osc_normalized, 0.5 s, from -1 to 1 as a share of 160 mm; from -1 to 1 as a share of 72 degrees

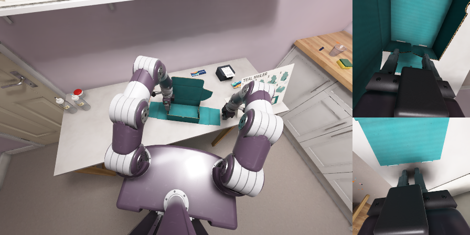R 496 -289 13, 1 0 -100, 100 9 1, 20. L 493 138 85, 0 0 -100, -100 -2 0, 64. Base. Camera 3 8 844, 46 7 -88, 14 -99 0

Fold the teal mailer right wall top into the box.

[0.001, -0.001, -0.029, 0.000, 0.000, 0.000, 0.57, -0.001, 0.002, 0.000, 0.000, 0.000, 0.000, -0.36, 0.000, 0.000, 0.000]
